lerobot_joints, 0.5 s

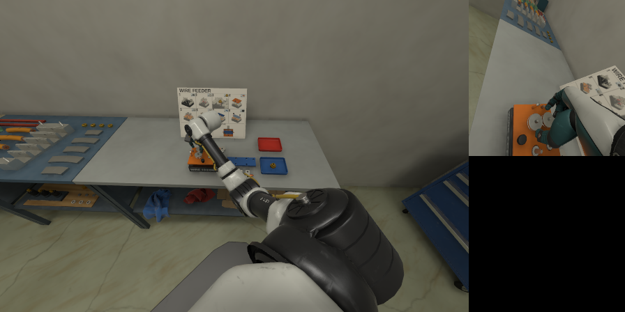R joints 32 13 88 19 -83 -10, 587 -297 130, 0 0 -100, 98 18 0, 27, tips 15 17 125, 15 75 125, 7 44 74, -10 40 66, -21 39 59. Torso joints 432. Base. Head -43 47. Camera 52 -58 675, 50 -46 -73, -68 -74 0
{"j1.pos": 31.7, "j2.pos": 13.2, "j3.pos": 88.5, "j4.pos": 19.4, "j5.pos": -83.3, "j6.pos": -9.7, "grip.pos": 29, "thumb_x.pos": 15.1, "thumb_y.pos": 17.3, "thumb_z.pos": 124.6, "index_x.pos": 15.0, "index_y.pos": 75.4, "index_z.pos": 125.4, "middle_x.pos": 6.6, "middle_y.pos": 43.9, "middle_z.pos": 74.1, "ring_x.pos": -9.9, "ring_y.pos": 40.4, "ring_z.pos": 65.8, "little_x.pos": -21.5, "little_y.pos": 39.3, "little_z.pos": 59.4, "t1.pos": 432.1, "forward.pos": 0.0, "left.pos": 0.0, "turn_left.pos": 0.0, "pan.pos": -42.6, "tilt.pos": 47.0}

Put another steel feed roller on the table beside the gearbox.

{"j1.pos": 29.9, "j2.pos": 12.8, "j3.pos": 85.9, "j4.pos": 19.2, "j5.pos": -79.1, "j6.pos": -10.6, "grip.pos": 29, "thumb_x.pos": 14.4, "thumb_y.pos": 17.7, "thumb_z.pos": 124.7, "index_x.pos": 15.0, "index_y.pos": 75.5, "index_z.pos": 125.4, "middle_x.pos": 6.6, "middle_y.pos": 43.9, "middle_z.pos": 74.2, "ring_x.pos": -9.9, "ring_y.pos": 40.3, "ring_z.pos": 65.5, "little_x.pos": -20.9, "little_y.pos": 38.9, "little_z.pos": 59.6, "t1.pos": 432.1, "forward.pos": -0.1, "left.pos": 0.0, "turn_left.pos": 0.0, "pan.pos": -42.6, "tilt.pos": 47.0}
